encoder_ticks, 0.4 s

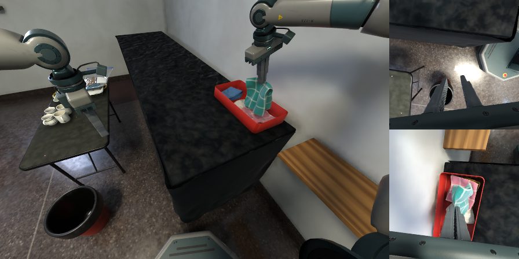R joints 122 37 -118 86 -85 93 22, 691 -362 230, 13 -35 -93, -32 87 -37, 3. L joints 126 51 -120 118 109 -80 4, 516 288 162, 0 0 -100, -82 -57 0, 35. Torso joints 546. Base. Head -6 46. Camera 135 -8 523, 69 -7 -72, -10 -100 0
3434,2470,707,3029,1082,3107,2302,3,3487,2632,682,3387,3292,1138,2089,35,546,0,0,2048,1983,2569

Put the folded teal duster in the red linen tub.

3432,2537,681,2952,1044,3084,2166,0,3487,2632,682,3387,3293,1138,2089,35,546,0,0,2048,1983,2569
